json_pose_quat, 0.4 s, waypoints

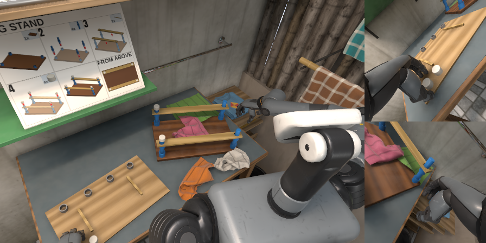R 666 -288 876, 0 0 -100, 90 43 0, 46, tips 17 16 123, 26 78 124, 6 78 124, -15 78 121. L 204 503 827, 15 1 -99, -99 -8 -15, 50, tips 16 -13 123, 27 -80 125, 6 -80 125, -16 -80 121. Base. Camera -116 284 1730, 67 -20 -71, -23 -97 7
{"right": {"position": [0.666, -0.288, 0.876], "rotation": [0.000, 0.532, 0.847, 0.002], "gripper": 0.046, "thumb": [0.017, 0.016, 0.123], "index": [0.026, 0.078, 0.124], "middle": [0.006, 0.078, 0.124], "ring": [-0.015, 0.078, 0.121]}, "left": {"position": [0.204, 0.503, 0.827], "rotation": [0.052, -0.732, 0.677, -0.051], "gripper": 0.050, "thumb": [0.016, -0.013, 0.123], "index": [0.027, -0.080, 0.125], "middle": [0.006, -0.080, 0.125], "ring": [-0.016, -0.080, 0.121]}, "base": [0.000, 0.000, 0.000]}

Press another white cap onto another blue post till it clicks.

{"right": {"middle": [0.006, 0.079, 0.124], "ring": [-0.016, 0.079, 0.121]}, "left": {"gripper": 0.039, "thumb": [0.016, -0.019, 0.123], "index": [0.026, -0.074, 0.125], "middle": [0.006, -0.074, 0.125], "ring": [-0.016, -0.075, 0.121]}}
